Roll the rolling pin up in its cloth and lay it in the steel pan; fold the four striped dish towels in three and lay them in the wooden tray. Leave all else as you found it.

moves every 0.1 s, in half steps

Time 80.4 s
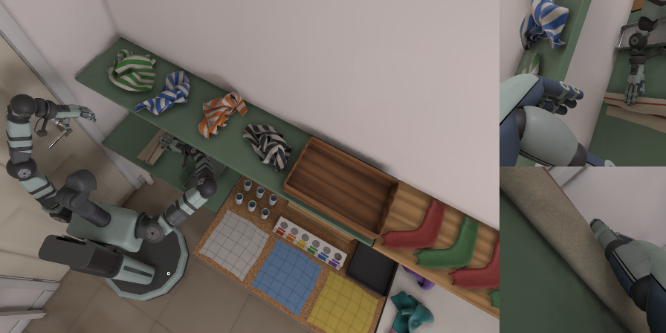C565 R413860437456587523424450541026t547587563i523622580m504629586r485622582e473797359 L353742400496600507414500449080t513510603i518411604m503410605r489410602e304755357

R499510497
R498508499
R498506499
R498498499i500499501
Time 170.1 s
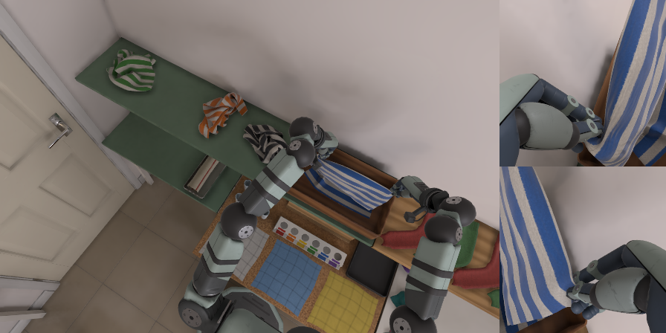C565 R624697322493600503490497599000t514544603i520549607m503535602r489538602e605675235 L572695351506600495410503456000t516461604i518455606m503462605r490462602e507674291

L497500494
hold
hold
hold
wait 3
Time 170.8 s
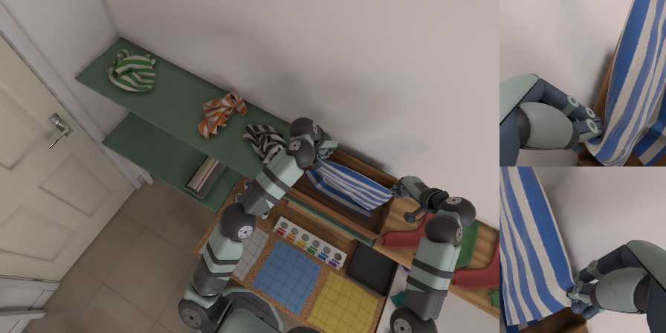C565 R624697322493600503490497599000t514544603i520549607m503535602r489538602e605675234 L572695351506600495410503457000t516461604i518455606m503462605r490462602e507674291

R498506495 L494508490
R499514493501500498500 L489516483502500501500
R499518493 L486518479
R499518493 L486518479504500502500
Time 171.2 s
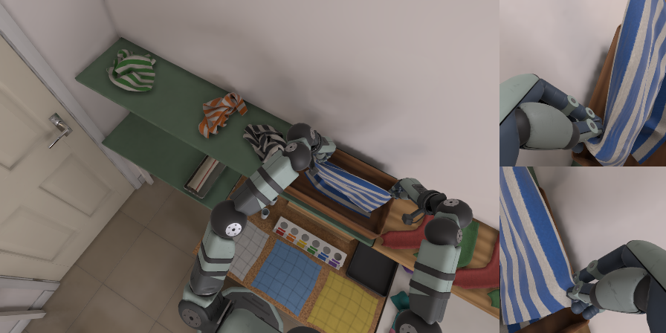C565 R624700321493600503490496599000t514544603i520549607m503535602r489538602e607674232 L571698348506600496410503457000t516461604i518455606m503462605r490462602e501672292

R499518493499500497500 L489520483
R498522495 L491522486
R498524495 L494524490
R498526495 L495526493
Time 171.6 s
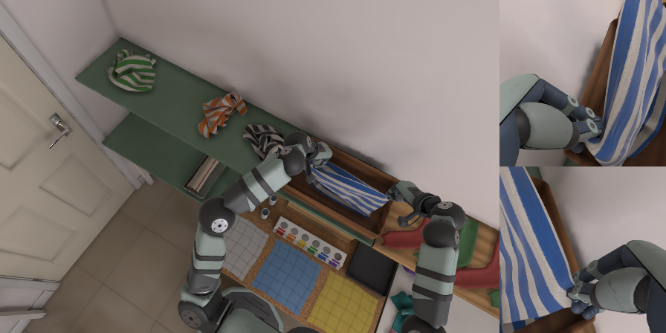C565 R624705321495600503490497599000t514544603i520549607m503535602r489538602e610674230 L569703346505600497410503457000t516461604i518455606m503462605r490462602e494672294

R499526493 L497526494
R498524492 L497522494
R498514492 L496514495
R498504495
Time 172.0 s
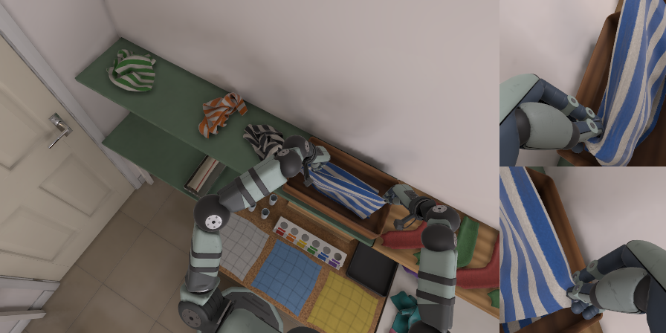C565 R624709320494600503490497599000t514544603i520549607m503535602r489538602e614675227 L569707345505600497410503456000t516461604i518455606m503462605r490462602e490673296

L497500496
hold
hold
hold
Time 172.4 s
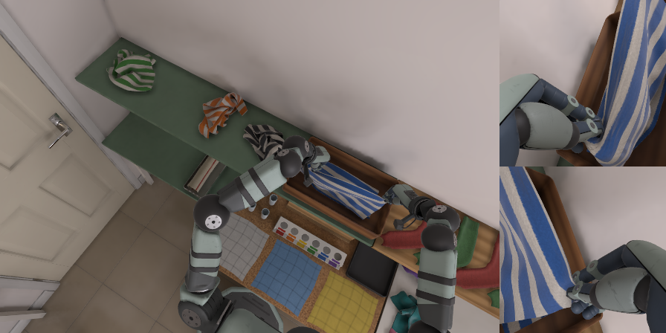C565 R624709320494600503490497599000t514544603i520549607m503535602r489538602e614675227 L569707345505600497410503456000t516461604i518455606m503462605r490462602e490673296

hold
hold
R503504504 L503506506
R507510513501500498500 L508512515502500501500
R511514517 L510514519
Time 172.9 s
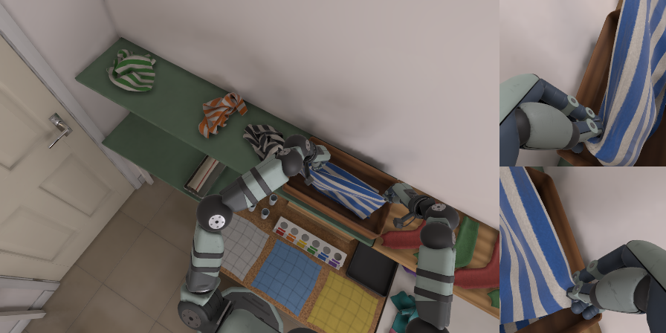C565 R624710322495600503490497599000t514544603i520549607m503535602r489538602e614676229 L570708347505600497410503456000t516461604i518455606m503462605r490462602e492674296

R511514517 L512514520
R510510515501500498500 L510514519
R509510514 L508512518503500499500
R509510514 L508512518
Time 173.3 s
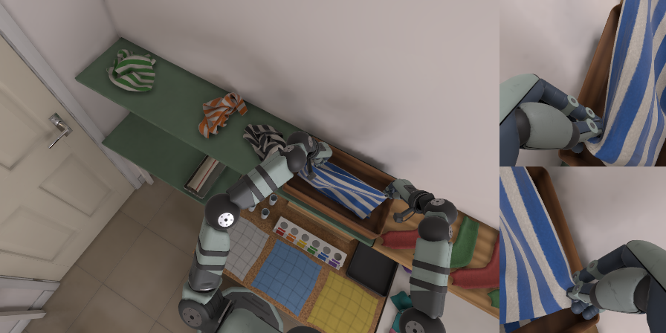C565 R627712326496600503490497599000t514544603i520549607m503535602r489538602e612679233 L573711352505600498410504457000t516461604i518455606m503462605r490462602e496676297

R507512513 L509512516502500501500
R505508507 L506508510
hold
R500498496501500498500
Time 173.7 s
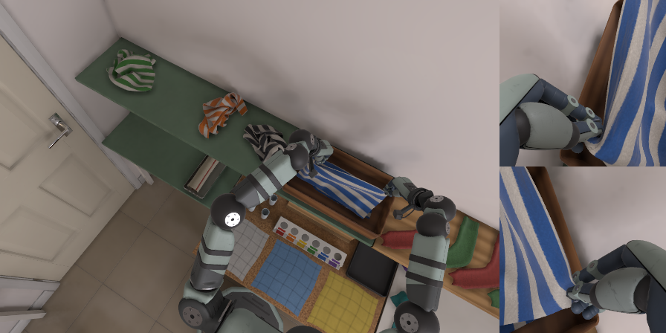C565 R628714329496600503490497599000t514544603i520549607m503535602r489538602e611681237 L575713355505600498410503457000t516461604i518455606m503462605r490462602e500678298

hold
R497498494
hold
hold
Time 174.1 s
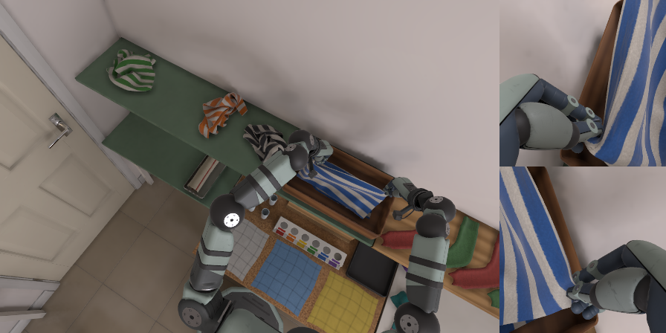C565 R628714328496600503490496599000t514544603i520549607m503535602r489538602e611681236 L574713355505600498410504456000t516461604i518455606m503462605r490462602e500678298

hold
hold
hold
R494486486504502502500 L491484488502488496500e492498502
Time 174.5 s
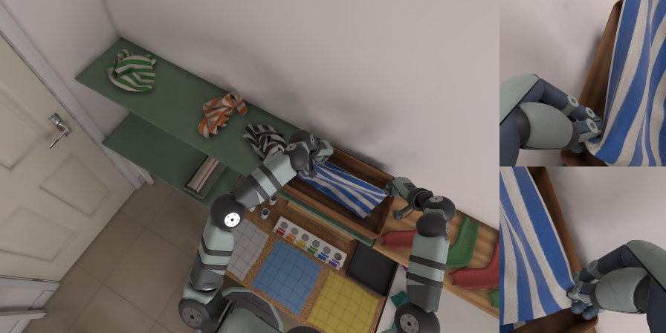C565 R628714328496600503490496599000t514544603i520549607m503535602r489538602e611681236 L575713355505600498410504456000t516461604i518455606m503462605r490462602e500678298

R490472476507504504500 L487468482504476493500
R487464470510504503500e519486469 L484460475503472490500
R487462470511504501500 L485460474503472490500
R493456483512506502500 L491456484507482488500
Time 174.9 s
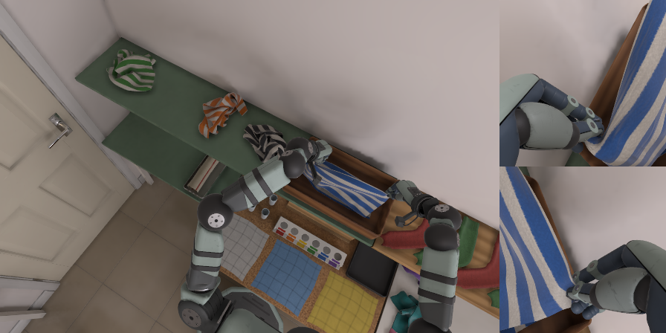C565 R626708324495599510493490599000t514544603i520549607m503534602r489538602e615677228 L572706351511599502420510441000t516461604i518455606m503462605r490462602e492674297

R500448496517506502500 L498450499510492485500
R503446504520504504500 L501446507511498483500
R503446504521504502500 L501444507511500483500
R504444502521506502500 L501444503511498483500
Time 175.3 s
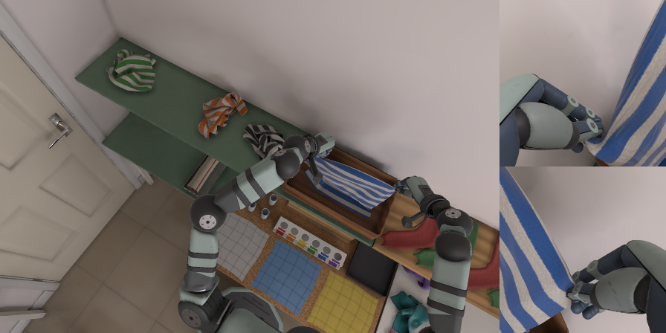C565 R627695325493597525497475597000t514544603i520548607m504534602r489538602e617675224 L573693352524597511425525439000t516461604i518455606m503463605r490462602e488672295

R502444501521506502500 L501446503513494484500
R504452502520504501500 L503450504514484487500
R504460505516504500500 L503458506513476489500
R507462508515506501500 L505462507513474489500
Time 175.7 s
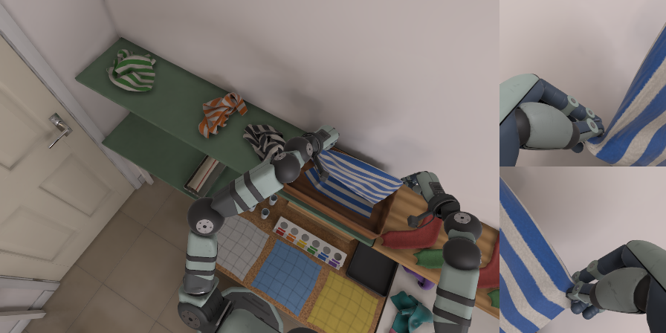C565 R628685327494592538501462593000t514543603i520548607m504534602r489538602e618674221 L574683354531592523436538433000t516461604i518455606m503463605r490462602e487670293

R507462508515506501500 L507464508513474489500
R505462507518504501500 L505462507513472489500
R503460506518504501500 L505460507513472489500
R503460504515506501500 L504460505513472489500
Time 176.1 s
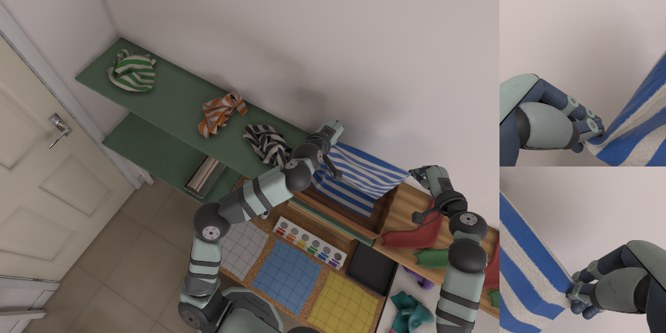C565 R629677330494587549505452587000t514543604i520548607m504534602r489538602e619674221 L576675357532587537453549426000t517461605i518455606m503463605r490462602e491667289

R504460502515506501500 L504460502512476491500
R497454496516504500500 L497454496512484491500
R492448485516502500500 L491448486514494491500
R486444479516500500500 L487446482513498493500
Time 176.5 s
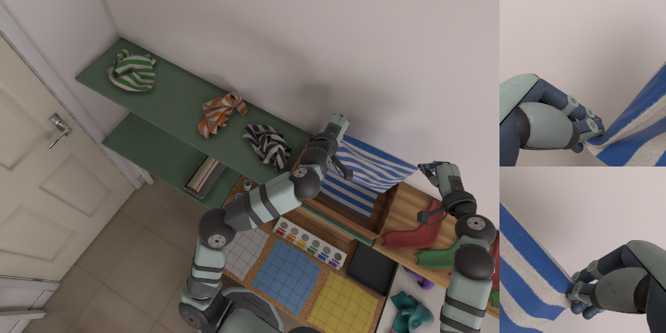C565 R629667329496581558507442581000t514543604i520548607m504534602r489538602e618673218 L576665356533581548464558427000t517461605i518455606m503463605r490462602e494665285

R485444478514500499500 L485444478513500493500e493494492
R486444479515500497500 L486444479514500494500
R488446480514500499500 L487446482514500494500
R490448481514500499500e504498493 L490448481513500493500
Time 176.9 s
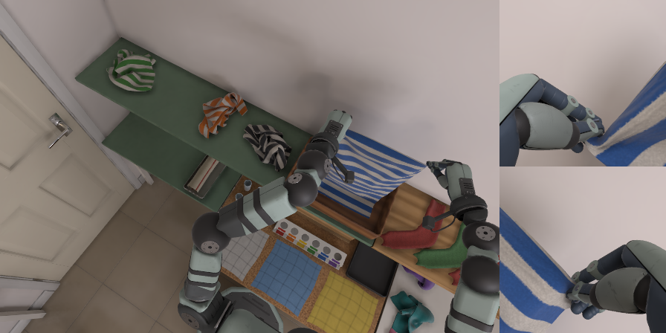C565 R627655325497575566506434575000t514543604i520548607m504534602r489538602e618671214 L573653353537575556467566433000t516462605i518455606m503463605r490462602e492662282

R490446476514500499500e502498492 L489448478513500493500
R486452472512500499500 L483450473510500494500
R480452466512500499500 L480452469509500496500
R479452464510500499500 L478452465509500496500
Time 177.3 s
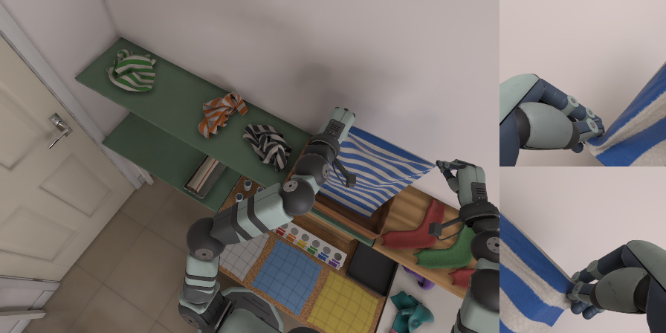C565 R624645320497569573505427569000t514543604i520548607m504534602r489538602e619669211 L571643348539569561469572438000t516462605i518455606m503463605r490462602e490660278

R479454464509498500500 L479454464509500496500
R480454466509500500500 L480454466507500495500
R482458470509500500500 L482458470507500495500
R488472480 L487474482
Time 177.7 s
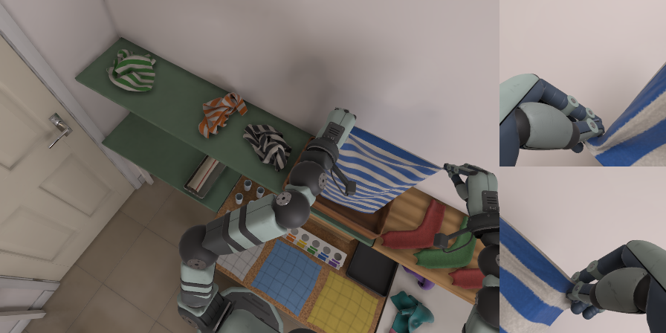C565 R621636314497564577505423564000t514543604i520548607m504534602r489538602e617667206 L567634341542564565472577442000t516462605i518455606m503463605r490462602e487658273

hold
hold
hold
hold
